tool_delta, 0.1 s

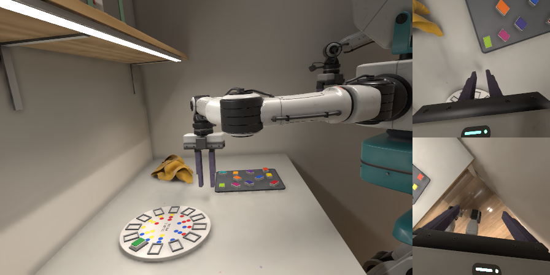R 536 168 1104, 0 100 0, 85 0 52, 128. L -24 325 786, -2 100 -8, 97 0 -24, 28. Camera 1165, -2 21 98, 100 8 0

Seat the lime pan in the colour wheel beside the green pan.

R500500500500500500500 L545517499500499493500
